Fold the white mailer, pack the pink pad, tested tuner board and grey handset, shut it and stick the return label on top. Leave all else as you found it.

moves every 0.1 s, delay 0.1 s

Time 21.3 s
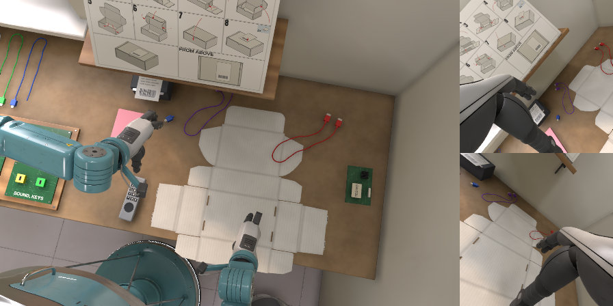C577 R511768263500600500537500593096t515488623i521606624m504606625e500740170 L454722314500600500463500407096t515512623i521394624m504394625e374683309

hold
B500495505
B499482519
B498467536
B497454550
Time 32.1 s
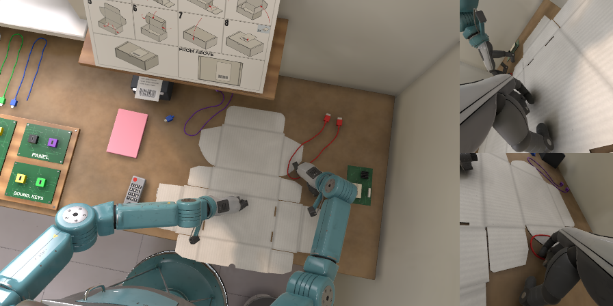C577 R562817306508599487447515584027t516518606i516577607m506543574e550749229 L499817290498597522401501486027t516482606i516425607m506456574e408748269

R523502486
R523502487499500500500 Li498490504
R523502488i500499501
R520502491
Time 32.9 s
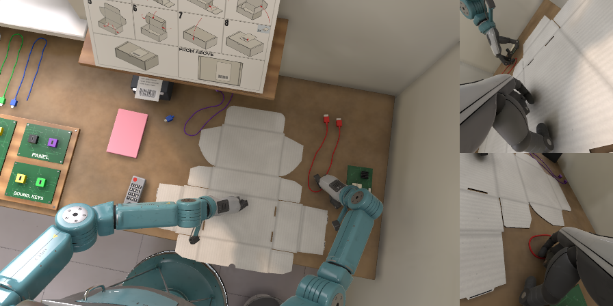C577 R578817297508599487447515583026t516518606i516575608m506543574e554746227 L499817290498597522401502486027t516482606i516424607m506456574e408748269

hold
hold
Ri499501501
hold
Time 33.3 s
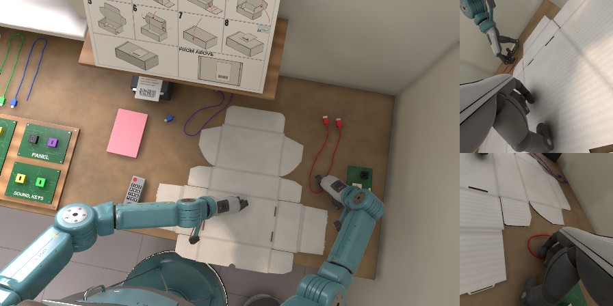C577 R578817297508599487447515583026t516518606i516576608m506543574e554745227 L499817290498597522401502486027t516482606i516424607m506456574e408748269

Lt501501501
R501500501 L499509500
R500496502 L500510500
R496490501501500500500i500501500 L501511500i498489504
R488486496502502501500i500500499
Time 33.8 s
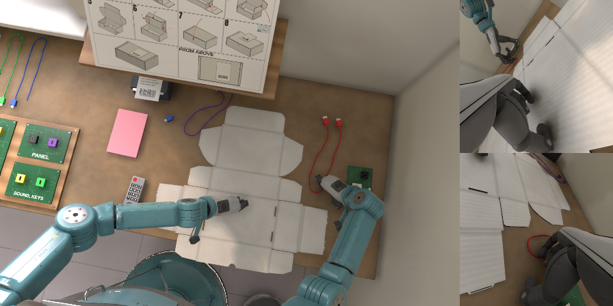C577 R578815297508599487447516583027t516518606i516576609m506543574e555745227 L499817290498597522401502486028t516483607i516423607m506456574e408748269

R478487487504503502500
R466491476507505503500
R457494468509506504500 Li499490504
R452496464510507505500 Lt502500500
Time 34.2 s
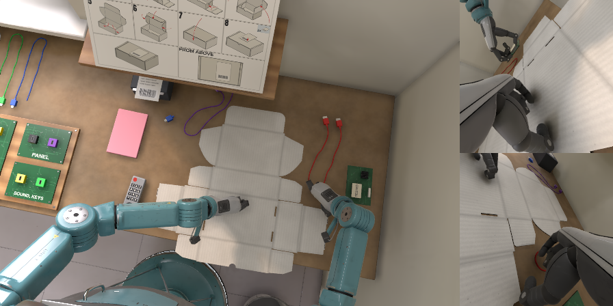C577 R567810289505600494452508587027t516518606i516576608m506543574e557749210 L500817290498598522401502486028t516483607i516423607m506456574e409748268

R450497463510508505500 Li499491504
R449498462510508505500e476508436
R450497462511507505500e467508439
R450497462511507505500e459506441
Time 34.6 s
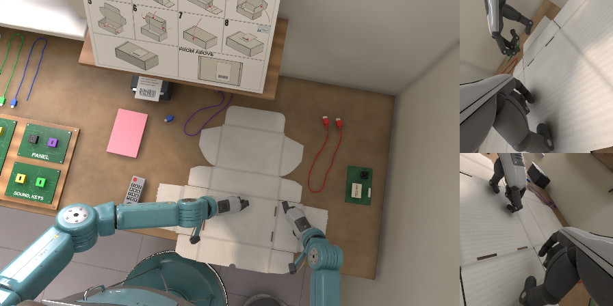C577 R545808274500600509462492592027t516518606i516576608m506543574e552752182 L500817290498598522401502486028t516483607i516423607m506456574e409748268

R450498462510507505500e452502443
R450498461510508505500e447497446
R451498462510508504500
R452499463510507504500
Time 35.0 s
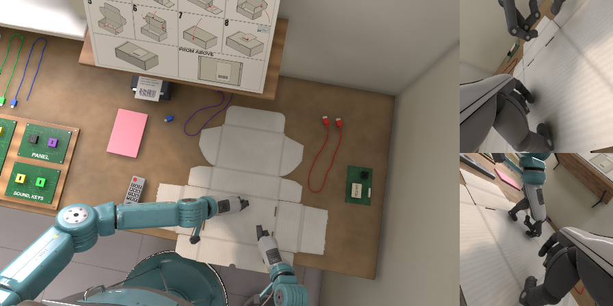C577 R524806257495597524473475593027t516518606i516576608m506543574e532753157 L500817290498597522401502486028t516483607i516423607m506456574e409748268

R459502468508506504500 Li499492505
R468508475506505503500
R480512485504503502500
R491513493
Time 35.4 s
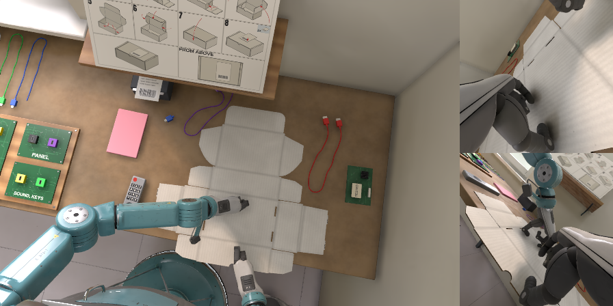C577 R507808245494593536483464592027t516518606i516576608m506543574e516745141 L500817290499597522401502486028t517483607i516424608m506456574e409748268

R498510498 Lt501500499i499491504
hold
hold
R501501501500500500500
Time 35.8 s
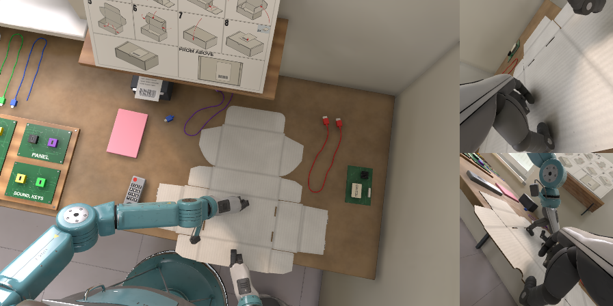C577 R506810244493593537483463591027t516518606i516576608m506543574e517744141 L500817290499597522401502486027t517482606i516424608m506456574e408748268

Lt500501500
hold
R501506501
R502515501 Lt499501500
R503520502500499500500
R502520503 Li499490504
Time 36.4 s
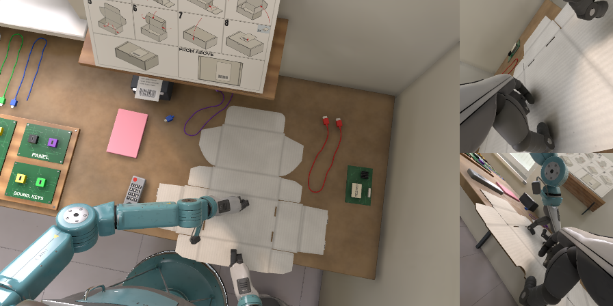C577 R506813244493593537483463591027t516518606i516576608m506543574e518745142 L500817290499597522401502486027t517482606i516424608m506456574e408748268

R502515507
R503508512 Lt499501500
R503502514
R502499511
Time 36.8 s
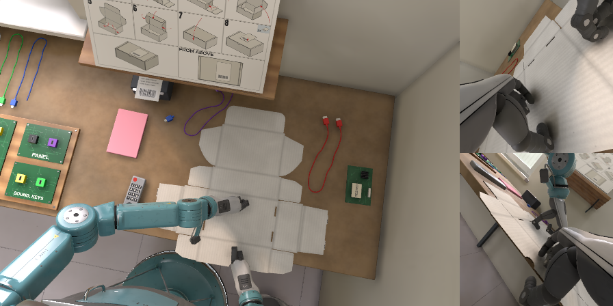C577 R507819247493593537482462591027t516518606i516576607m506543574e522748146 L500817290499597522401502485027t516482606i516424607m506456574e408749268

R501494508
R501486504499500500500 Li499489504
R501481504498500500500e477501495
R502480505497500500500
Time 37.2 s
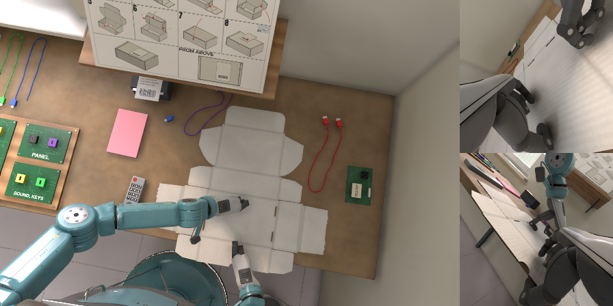C577 R507816250493593536482463591027t516517607i516576608m506543574e518750147 L500817290499597522401502485027t516482606i516424607m506456574e408749268

R503479509497503500500 Lt500502501
R504479513497507500500t500501499e471509505
R506481517498510500500e470512510
R507483521498511499500e470516516
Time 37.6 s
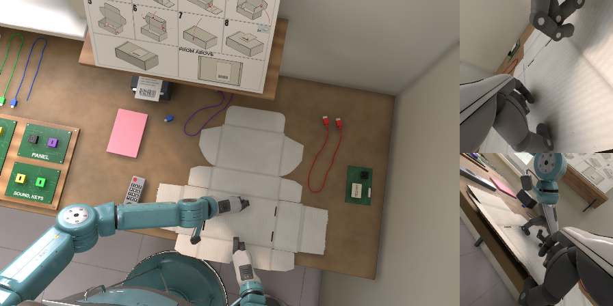C577 R508808253495594533486467593028t517516607i516576608m506543574e507753147 L500816290499598522401502485028t516482606i516423608m506456574e409748268

R508487524497512499500t499502498e471519523 Lt500502500
R509490526496513500500e475521529
R510495527495513501500e480521533 Li499491503
R511500528495513500500t499502499e485520535
